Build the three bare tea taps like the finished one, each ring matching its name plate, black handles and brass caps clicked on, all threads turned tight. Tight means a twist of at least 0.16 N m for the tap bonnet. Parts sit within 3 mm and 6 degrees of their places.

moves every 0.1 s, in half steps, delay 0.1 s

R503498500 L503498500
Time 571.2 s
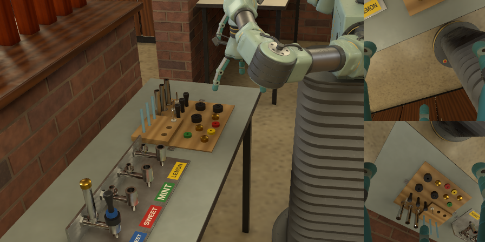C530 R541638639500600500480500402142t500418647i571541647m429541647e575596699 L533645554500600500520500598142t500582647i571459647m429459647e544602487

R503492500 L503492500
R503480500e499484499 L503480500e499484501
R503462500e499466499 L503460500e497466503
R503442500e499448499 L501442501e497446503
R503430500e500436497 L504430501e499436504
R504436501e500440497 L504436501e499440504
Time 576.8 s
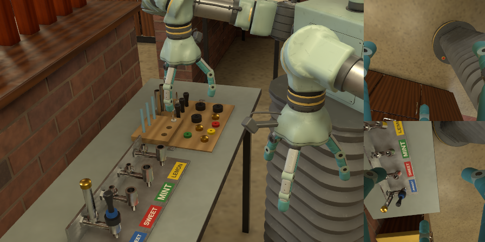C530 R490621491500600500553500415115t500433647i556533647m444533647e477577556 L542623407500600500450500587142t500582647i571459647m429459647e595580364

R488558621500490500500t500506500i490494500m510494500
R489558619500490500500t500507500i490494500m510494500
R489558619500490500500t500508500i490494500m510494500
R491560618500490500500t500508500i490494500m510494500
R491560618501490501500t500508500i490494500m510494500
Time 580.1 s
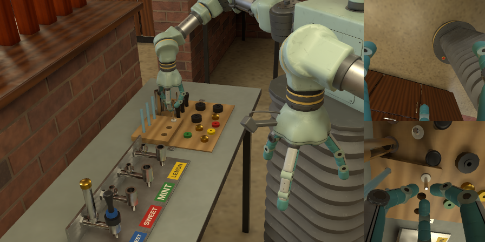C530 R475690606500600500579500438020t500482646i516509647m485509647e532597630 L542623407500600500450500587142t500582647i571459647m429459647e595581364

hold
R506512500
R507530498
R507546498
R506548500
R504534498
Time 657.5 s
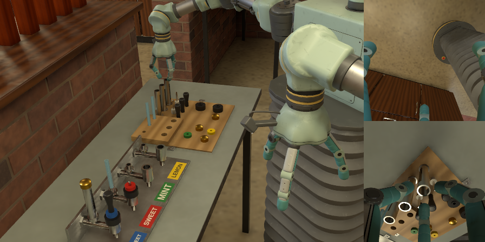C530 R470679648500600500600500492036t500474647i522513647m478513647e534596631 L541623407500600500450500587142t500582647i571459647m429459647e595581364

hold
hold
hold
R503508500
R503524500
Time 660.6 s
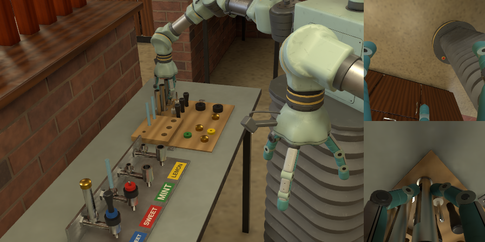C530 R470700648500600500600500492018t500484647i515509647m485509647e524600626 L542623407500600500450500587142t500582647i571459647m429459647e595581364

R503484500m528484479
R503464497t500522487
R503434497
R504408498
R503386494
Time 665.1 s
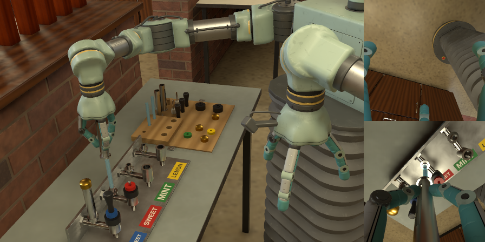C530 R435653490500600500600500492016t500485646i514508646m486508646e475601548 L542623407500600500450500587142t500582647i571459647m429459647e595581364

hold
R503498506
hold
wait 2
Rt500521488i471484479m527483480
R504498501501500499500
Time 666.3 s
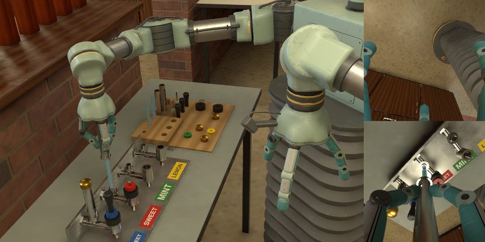C530 R435655490501600501600499492016t500485646i514508646m486508646e475602548 L542623407500600500450500587142t500582647i571459647m429459647e595581364

R501532501500500500500
R501552501
R503570500
R503576500
R504576501
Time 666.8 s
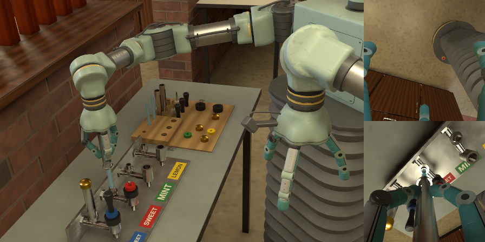C530 R435664490501600501600499492016t500485646i514508646m486508646e475608548 L542623407500600500450500587142t500582647i571459647m429459647e595581364

R503572503
R503554503i473483479m528485480
R501532501
hold
hold
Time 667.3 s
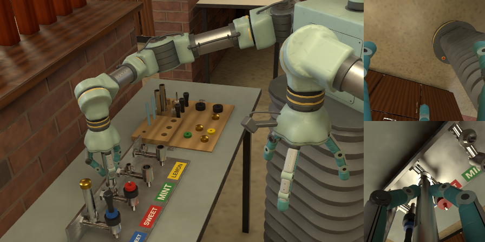C530 R435678490501600501600499492016t500485646i514508646m486508646e477616547 L542623407500600500450500587142t500582647i571459647m429459647e595581364

hold
R504498501
R503500503
R503504503
R501508501
R501508499
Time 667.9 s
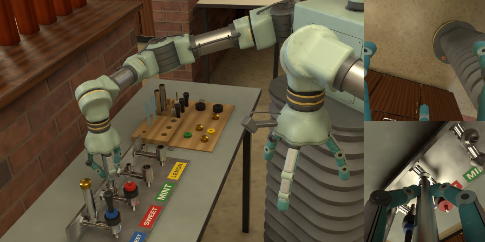C530 R435679490501600501600499492016t500485646i514508646m486508646e477616547 L542623407500600500450500587142t500582647i571459647m429459647e595581364

R503504497
R504500498
R507498501
R506498505
R503496508
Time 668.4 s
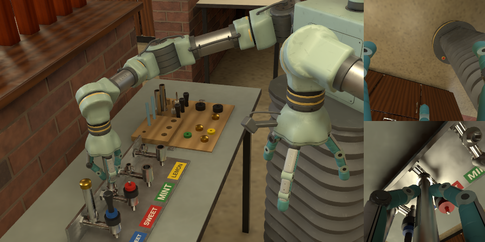C530 R435681490501600501600499492016t500485646i514508646m486508646e477617546 L542623407500600500450500587142t500582647i571459647m429459647e595581364

R497496506
R496496502
R499498499
R504502498
R506512500
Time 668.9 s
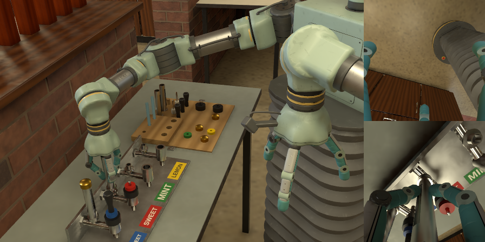C530 R434681490501600501600499492016t500485646i514508646m486508646e477617547 L542623407500600500450500587142t500582647i571459647m429459647e595581364

R504520501
R504516501
hold
hold
hold
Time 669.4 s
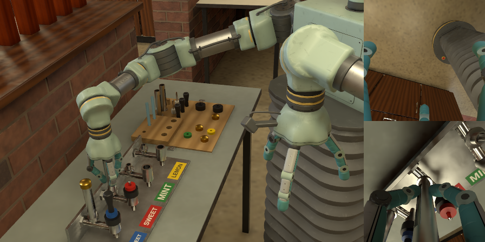C530 R435683490501600501600499492016t500485646i514508646m486508646e477619546 L542623407500600500450500587142t500582647i571459647m429459647e595581364

Rt500511495i485491491m515491492
R501498501t500499500i499500500m501500500
R501496501t500498500i501501500m499501500
R501492501t500498500i502501500m498501500
R501476501t500497499i503501499m497502499
R501454501t500492500i506504500m493504500
R503424503t500492500i506504500m493504500
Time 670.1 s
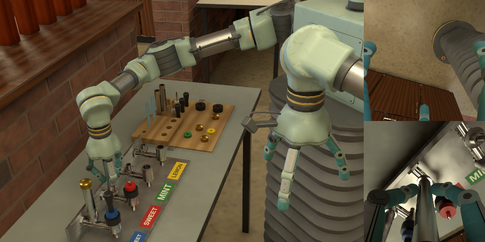C530 R435683490501600501600499492022t500482646i517510647m484510647e477618546 L542623407500600500450500587142t500582647i571459647m429459647e595581364

R504400501e492450503
R504380501e490438499
R504376507m499500500
R512402536500504500500
R523440571500506500500
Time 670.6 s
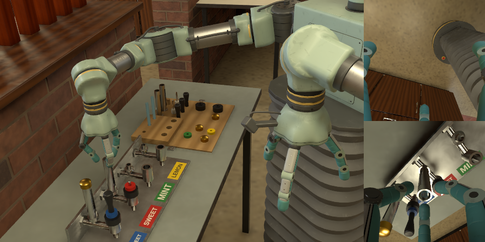C530 R435663490501600500600499492037t500474646i523513647m477513647e475607548 L542623407500600500450500587142t500582647i571459647m429459647e595581364

R534476604500508500500
R539494622499508499500
R542504628499510499500
R542508630500510500500
R542508628500510500500
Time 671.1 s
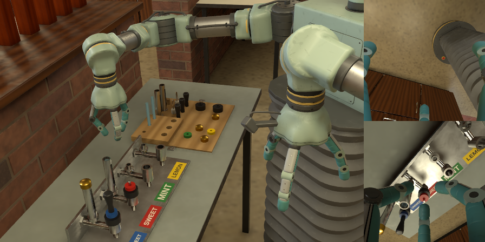C530 R440656510500600500599500487037t500474646i523513647m477513647e478604570 L542623407500600500450500587142t500582647i571459647m429459647e595581364

R542508628501510499500
R542508625501510499500
R542510625500510500500
R542512625500510500500
R542512628500510500500
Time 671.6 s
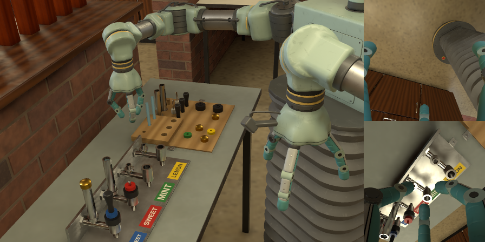C530 R448658537500600500598500480037t500474646i523513647m477513647e489605595 L542623407500600500450500587142t500582647i571459647m429459647e595581364

R542512628500510500500
R540512626500510500500
R542514625500510500500
R542516625501508499500
R542516625501508499500
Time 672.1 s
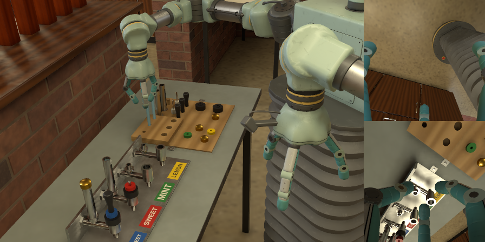C530 R456661565500600500596500472037t500474646i523513647m477513647e507601615 L542623407500600500450500587142t500582647i571459647m429459647e595581364

R542518625500510500500
R542518625500510500500
R542520625500510500500
R542520625501510501500
R540522623501510501500
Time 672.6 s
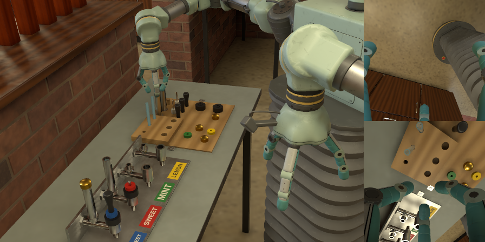C530 R464666592501600500594499466037t500474646i523513647m477513647e524592626 L542623407500600500450500587142t500582647i571459647m429459647e595581364

R540522623501510501500
R540524623500510500500
R542524625500510500500e544490514
R540526623500510500500
R539536616500508500500
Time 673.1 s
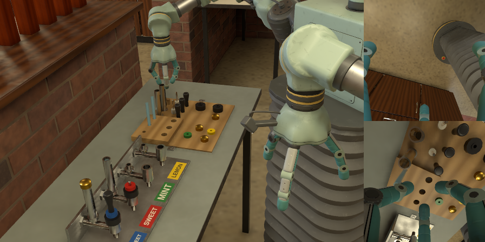C530 R472672619500600500591500459037t500474646i523513647m477513647e536586631 L542623407500600500450500587142t500582647i571459647m429459647e595581364

R536550608501508501500
R531564590501506501500
R525570573501506501500
R517564546
R509552525
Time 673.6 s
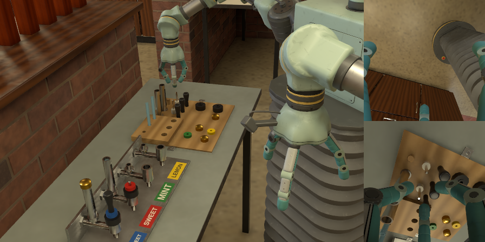C530 R478683641500600500589500454037t500474646i523513647m477513647e539589632 L542623407500600500450500587142t500582647i571459647m429459647e595581364

R506532508
R504514501
hold
hold
hold
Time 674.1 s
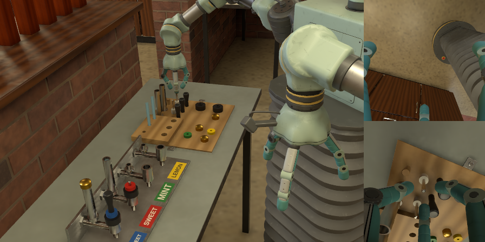C530 R479691644500600500588500453037t500474646i523513647m477513647e536591632 L542623407500600500450500587142t500582647i571459647m429459647e595581364

hold
R503496497
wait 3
Rt500504500i496498500m504498500
Ri496497500
Rt500504500i496497500m504498500
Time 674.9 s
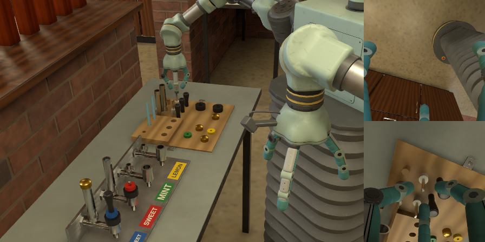C530 R479691644500600500588500453034t500475646i522513647m478512647e536591632 L542623407500600500450500587142t500582647i571459647m429459647e595581364

Rt500504500i495497500m505497500
Rt500504500
Rt500502499i496498498m504498498
Rt500510496i487493493m513493493
Rt500502499i496498498m504498498
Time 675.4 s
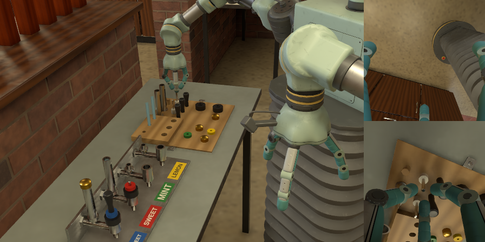C530 R479691644500600500588500453021t500481646i516509646m484509646e536591632 L542623407500600500450500587142t500582647i571459647m429459647e595581364

Rt500510496i488493494m512493494
Rt500514493i483490489m517490489
R501500499t500499501i502501502m498501502
R501512496t500492505i510506506m490506506
R500528494
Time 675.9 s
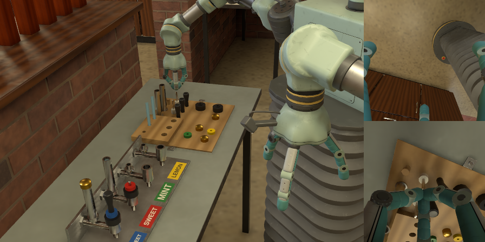C530 R479691644500600500588500453002t500489643i507503642m493503642e536591632 L542623407500600500450500587142t500582647i571459647m429459647e595581364

R500542494
R500546497
R501534499t500499500i501501500
hold
hold
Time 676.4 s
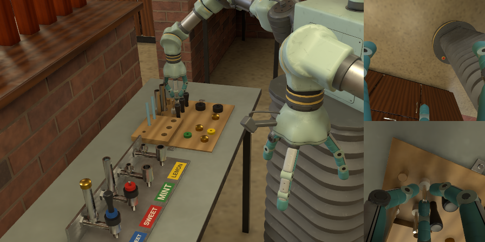C530 R479699643500600500588500453020t500482647i516509647m484509647e531594630 L541623407500600500450500587142t500582647i571459647m429459647e595581364

hold
Rt500505500i496498500m504498500
Rm505498500
Rt500505500i495498500
Rt500505500i495497500m505497500
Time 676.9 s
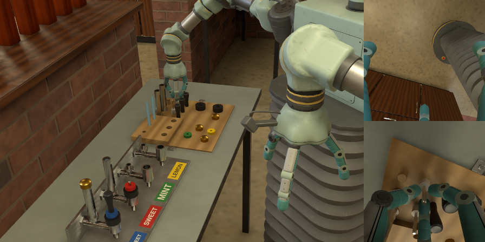C530 R479699643500600500588500453013t500486647i513507647m487507647e531595630 L542623407500600500450500587142t500582647i571459647m429459647e595581364

Rt500505500i495497500m505497500
Rt500505500i495497500m505497500
Rt500506500i495497500m505497500
Rt500503498i496498497m504498497
Rt500506496i492495494m508495494
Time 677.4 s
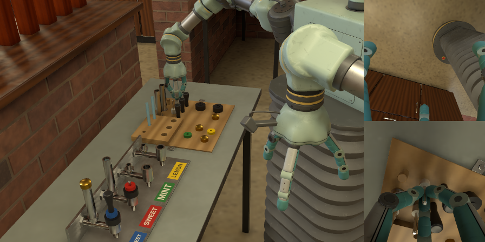C530 R479699643500600500588500453004t500491648i509505648m491505648e531595630 L542623407500600500450500587142t500582647i571459647m429459647e595581364

Rt500508494i489494492m511494492
R503494500i490494494
R503476500t500507496m510495494e511498505
R503454494e524490509
R499428477e539478512
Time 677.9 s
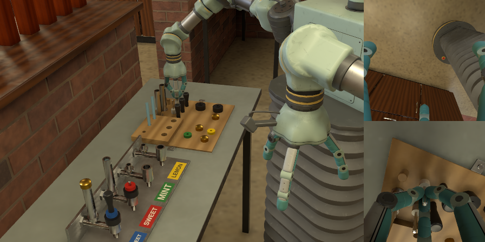C530 R479698643500600500589500453002t500491646i508505646m492505646e532594630 L541623407500600500450500587142t500582647i571459647m429459647e595581364

R499412455
R495406429
R492412410
R488434390
R488456376
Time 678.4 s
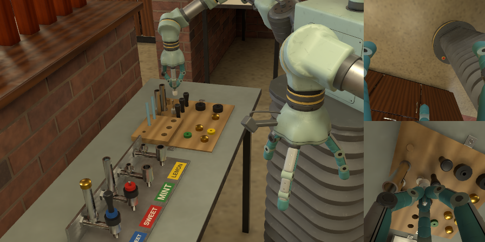C530 R478681631500600500588500453002t500491646i508505646m492505646e539588632 L542623407500600500450500587142t500582647i571459647m429459647e595581364

R486472369
R485478365e463516490
R486480363e453522486
R488482362e447528483
R488484362
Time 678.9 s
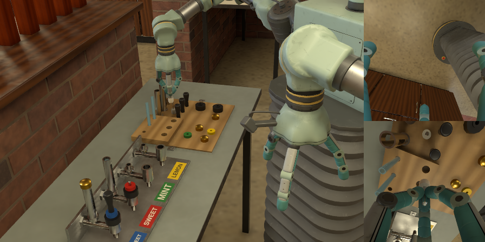C530 R474675603500600500588500453002t500491646i508505646m492504646e535588631 L541623407500600500450500587142t500582647i571459647m429459647e595581364

R488486362
R485486362
R485488362
R485490362
R486492363
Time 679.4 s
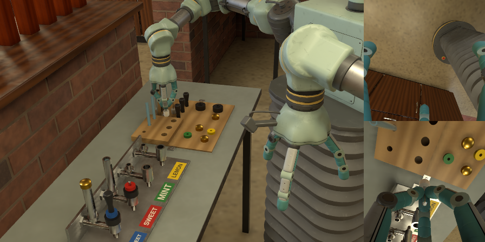C530 R471673573500600500588500453002t500491646i508505646m492504646e520595624 L541623407500600500450500587142t500582647i571459647m429459647e595581365

R486494363
R488494365e406538419
R488496373e413536415
R490498389e426526421
R494510422e449526441
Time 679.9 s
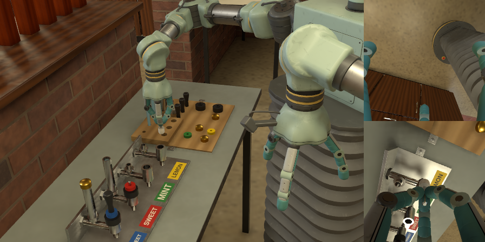C530 R468672545500600500588500453002t500491646i508505646m492504646e501605609 L541623407500600500450500587142t500582647i571459647m429459647e595581365

R499522455
R501520482
R503510494
hold
hold
